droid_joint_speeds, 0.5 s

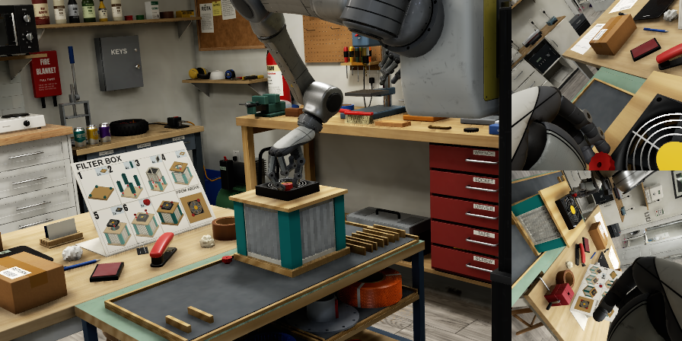R joints 19 68 6 94 104 -77 -87, 624 -522 432, 57 1 -82, 5 100 5, 25, tips 14 22 134, 16 80 135, 7 47 80, -11 43 71. L joints 103 14 -124 88 -88 74 -20, 527 50 232, 0 0 -100, -36 -93 0, 22, tips 15 -30 134, 26 -68 136, 6 -68 135, -11 -46 60. Torso joints 892. Base. Camera -637 1192 617, 73 -65 -21, -68 -73 -7

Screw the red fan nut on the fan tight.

[0.00, 0.00, 0.00, 0.00, 0.00, 0.00, 0.00, 0.76, 0.000, 0.000, 0.000, 0.000, 0.000, 0.000, 0.000, 0.000, 0.000, 0.000, 0.000, 0.000, 0.00, 0.00, 0.00, 0.00, 0.00, 0.00, 0.00, 0.69, -0.003, 0.013, 0.002, 0.000, -0.011, 0.000, 0.000, -0.012, 0.000, 0.000, 0.000, 0.000, 0.000, 0.000, 0.000, 0.000]
